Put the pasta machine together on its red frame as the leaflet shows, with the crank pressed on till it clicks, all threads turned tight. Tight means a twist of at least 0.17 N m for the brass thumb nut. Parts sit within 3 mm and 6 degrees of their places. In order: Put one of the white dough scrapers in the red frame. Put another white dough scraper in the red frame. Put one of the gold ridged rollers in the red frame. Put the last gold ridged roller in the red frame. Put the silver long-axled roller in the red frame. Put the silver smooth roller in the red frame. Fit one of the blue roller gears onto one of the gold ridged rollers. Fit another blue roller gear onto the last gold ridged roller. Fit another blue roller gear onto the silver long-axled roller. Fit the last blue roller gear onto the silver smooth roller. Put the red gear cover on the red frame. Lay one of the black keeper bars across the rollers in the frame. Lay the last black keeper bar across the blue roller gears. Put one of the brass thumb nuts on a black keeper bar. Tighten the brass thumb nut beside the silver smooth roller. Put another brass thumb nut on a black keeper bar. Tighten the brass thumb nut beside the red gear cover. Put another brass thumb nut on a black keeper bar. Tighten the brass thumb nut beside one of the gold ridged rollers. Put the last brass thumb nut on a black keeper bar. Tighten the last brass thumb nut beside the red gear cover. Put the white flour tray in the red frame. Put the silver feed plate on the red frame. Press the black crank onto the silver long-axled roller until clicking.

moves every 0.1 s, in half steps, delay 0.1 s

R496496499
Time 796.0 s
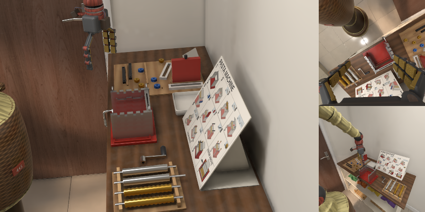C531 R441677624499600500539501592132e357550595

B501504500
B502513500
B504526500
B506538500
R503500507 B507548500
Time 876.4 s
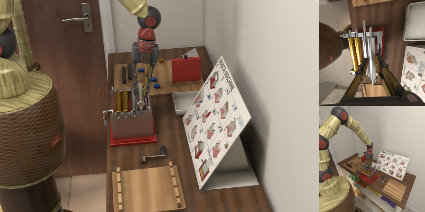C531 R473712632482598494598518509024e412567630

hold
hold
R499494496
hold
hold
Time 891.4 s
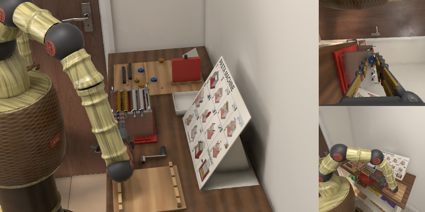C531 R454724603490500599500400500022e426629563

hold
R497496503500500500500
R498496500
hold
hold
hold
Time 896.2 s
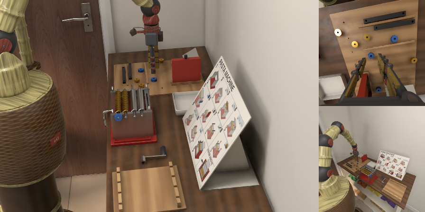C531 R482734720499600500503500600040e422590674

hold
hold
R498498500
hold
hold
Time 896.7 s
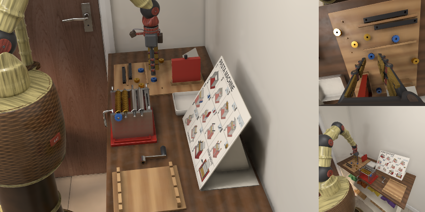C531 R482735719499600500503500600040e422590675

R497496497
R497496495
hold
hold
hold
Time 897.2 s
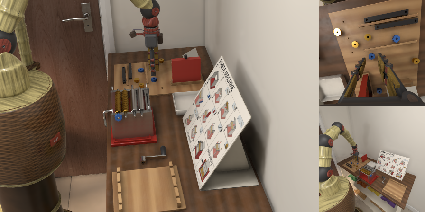C531 R482735719499600500503500600040e422590674

hold
hold
R496494499
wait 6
R498516500
R498536500
R497546497500500502500
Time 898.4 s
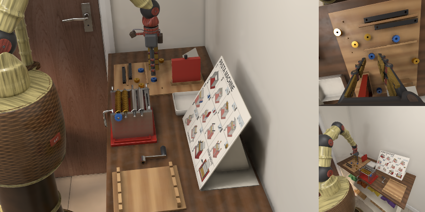C531 R482736719499600500503500600040e422591675

R498536500
R498522500
R498510500
hold
R497498497
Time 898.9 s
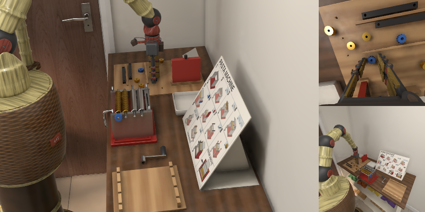C531 R482745719498600500503500600040e425597677

hold
hold
R498496500500500500476
hold
hold
hold
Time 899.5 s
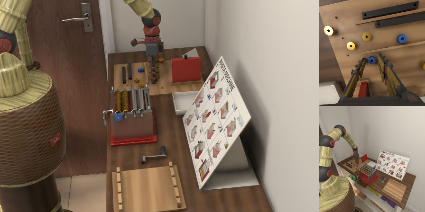C531 R482745719498600500503500600037e425597677

hold
hold
hold
hold
R498492500
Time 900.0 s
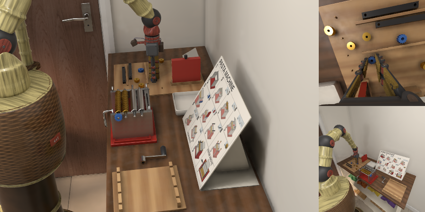C531 R482745719498600500503500600023e425597677

R498470500500500498490
R498442500502500498500
R496412499510500500500
R495396497520500504500
R497386497526500504500
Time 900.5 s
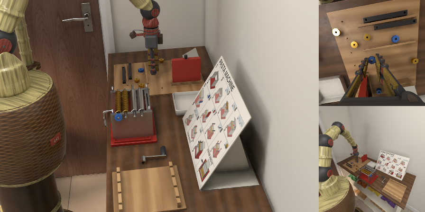C531 R482733719499600505503495600023e422590673

R496386491530500505500
R494396470534500506500
R490410444538500506500
R486438417538502506500
R484462398536502506500
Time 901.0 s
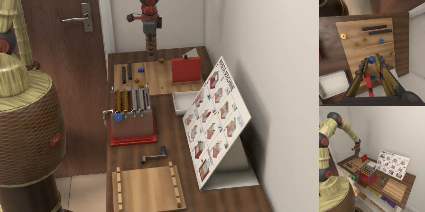C531 R481707712496594533504467594023e413573656

R482486389532500505500
R484496390530500505500
R482502389528500504500
R482502389528500504500
R480502387526500502500
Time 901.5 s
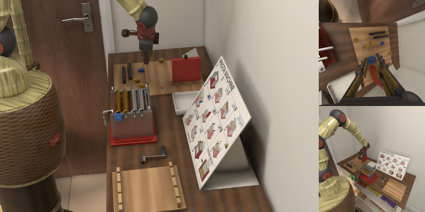C531 R477705683492581558507442582023e411570635

R480502387526500504500
R482502389526500504500
R482502389528500504500
R482502389528500504500
R480502387528500504500
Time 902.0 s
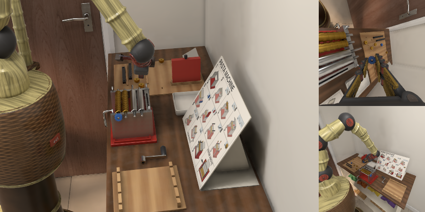C531 R473706655491564577509424564023e415576615

R480504387526500504500
R480502387526500504500
R482502389528500504500
R482502389528500504500
R480504389527500506500
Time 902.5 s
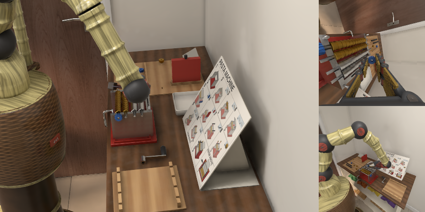C531 R469706626491542590512411543023e421588592

R480506389528500504500
R482512389530500505500
R483524396532498505500
R486550417534498506500
R488574444534500506500
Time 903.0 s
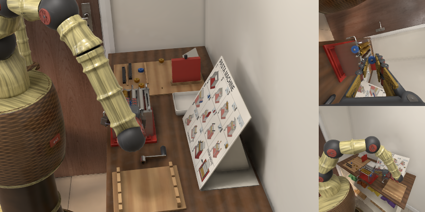C531 R466709600490520598515403521023e425608569

R492576482526500504500
R495560511516500502500
R496532526506500501500
R495510523
R497498512
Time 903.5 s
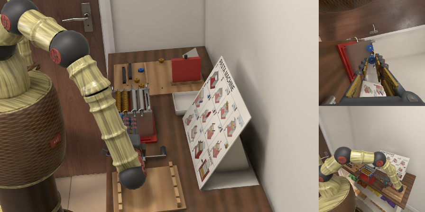C531 R464725595490499599517402501023e430633560

hold
hold
hold
hold
R499498504
R499498506
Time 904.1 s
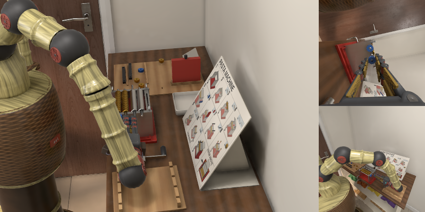C531 R464725596490500599518402501023e430633560

hold
hold
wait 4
R490496506502500500500
R483496511
R483496513
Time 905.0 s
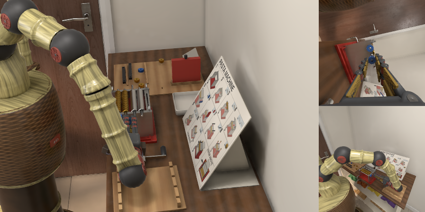C531 R464725597490499599518402501023e430633561

R490496510
R494496509
R496496509
R498496510
R497496512
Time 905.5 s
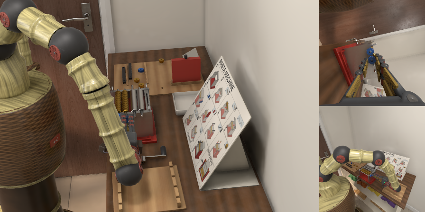C531 R461725599490499599518402501023e429632561

R497496512
R497498514
R497498514
R496498516
R497496514
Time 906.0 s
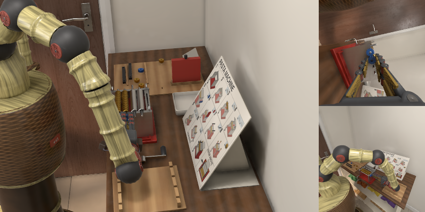C531 R461725602490499599518402501023e430631563

R498496510
R497496505
hold
hold
R498498502
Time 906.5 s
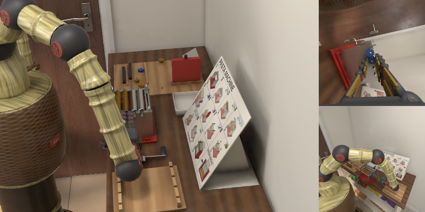C531 R461724604490499599518402501023e430630563

R498498500
hold
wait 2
R498496500
R498496498
hold
